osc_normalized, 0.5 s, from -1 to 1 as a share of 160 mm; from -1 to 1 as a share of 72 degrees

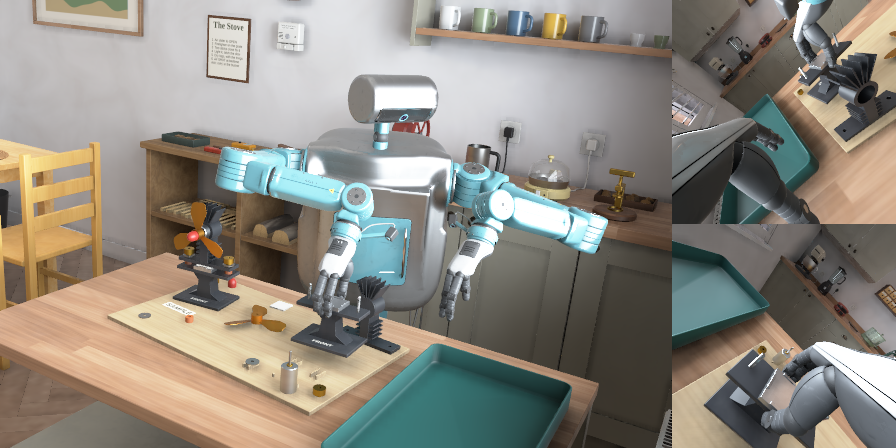R 570 -51 125, 1 -2 -100, 93 -36 2, 46, tips 15 16 124, 20 76 125, 4 77 125. L 500 201 130, 0 0 -100, -91 42 0, 96, tips 15 12 123, 21 -106 124, 4 -106 125. Base. Camera 1917 53 707, -95 -8 -29, -10 99 7

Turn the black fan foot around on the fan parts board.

[-0.006, -0.070, 0.073, -0.064, -0.085, 0.263, 0.35, 0.000, 0.000, 0.000, 0.000, 0.000, 0.000, 0.000, 0.000, 0.000, 0.000, 0.000, 0.000, 0.000, 0.000, 0.000, -1.00, 0.000, 0.000, 0.000, 0.000, 0.000, 0.000, 0.000, 0.000, 0.000, 0.000, 0.000, 0.000]
